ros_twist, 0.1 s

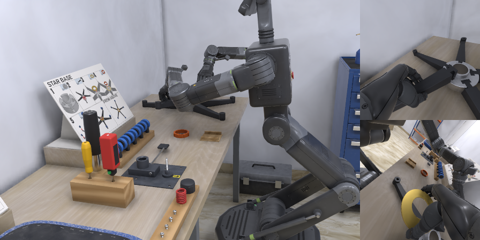R 361 -294 133, 0 7 -100, 7 100 7, 96, tips 17 -14 121, 22 112 121, 4 111 123, -13 109 121, -28 102 104. L 537 -187 92, -16 -36 -92, -90 43 -1, 26, tips 16 -26 124, 20 -69 126, 4 -67 125, -13 -65 121, -28 -64 109. Base. Camera -66 1529 591, 30 -90 -32, -95 -30 -4

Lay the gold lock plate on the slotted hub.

right_twist: {linear: {x: 0.000, y: 0.000, z: 0.000}, angular: {x: 0.00, y: 0.00, z: 0.00}}
right_gripper: {position: 0.096}
right_thumb: {thumb_x: 0.000, thumb_y: 0.000, thumb_z: 0.000}
right_index: {index_x: 0.000, index_y: 0.000, index_z: 0.000}
right_middle: {middle_x: 0.000, middle_y: 0.000, middle_z: 0.000}
right_ring: {ring_x: 0.000, ring_y: 0.000, ring_z: 0.000}
right_little: {little_x: 0.000, little_y: 0.000, little_z: 0.000}
left_twist: {linear: {x: 0.006, y: 0.003, z: -0.027}, angular: {x: -0.02, y: -0.02, z: -0.03}}
left_gripper: {position: 0.012}
left_thumb: {thumb_x: 0.000, thumb_y: 0.000, thumb_z: 0.000}
left_index: {index_x: 0.000, index_y: 0.000, index_z: 0.000}
left_middle: {middle_x: 0.000, middle_y: 0.000, middle_z: 0.000}
left_ring: {ring_x: 0.000, ring_y: 0.000, ring_z: 0.000}
left_little: {little_x: 0.000, little_y: 0.000, little_z: 0.000}
cmd_vel: {linear: {x: 0.000, y: 0.000}, angular: {z: 0.00}}
